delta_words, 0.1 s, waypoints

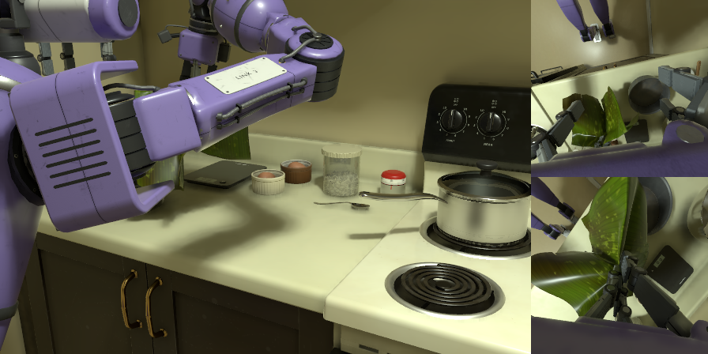R -165 193 1187, -21 97 12, 10 -10 99, 0. L -359 110 1069, 0 100 0, -86 0 52, 128. Camera 452, -1 29 96, 100 2 0

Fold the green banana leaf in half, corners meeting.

R right 1 tipnear 10 cw 49 tipleft 6 L right 1 near 1
